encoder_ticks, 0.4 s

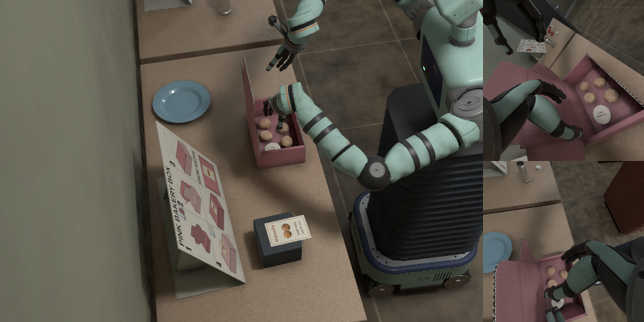R joints 124 42 -95 85 -112 111 -8, 553 -81 267, 65 15 -75, -52 -63 -58, 60, tips 12 3 105, 18 75 105, 3 75 105. L joints 77 38 -43 84 105 -89 2, 575 48 172, 17 7 -98, -25 97 3, 61, tips 12 -3 104, 18 -76 106, 3 -76 105. Torso joints 242. Base. Camera 715 1206 1496, -2 -61 -79, -99 10 -6
3461,2526,962,3018,774,3312,1954,60,12,3,105,18,75,105,3,75,105,2923,2484,1559,3009,3244,1034,2070,61,12,-3,104,18,-76,106,3,-76,105,242,0,0,2048

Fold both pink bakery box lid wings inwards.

3401,2550,1011,2993,803,3295,2105,60,12,3,105,18,76,105,3,76,105,2939,2489,1576,2990,3290,1002,1979,60,12,-2,104,18,-76,106,3,-75,105,242,0,0,2048
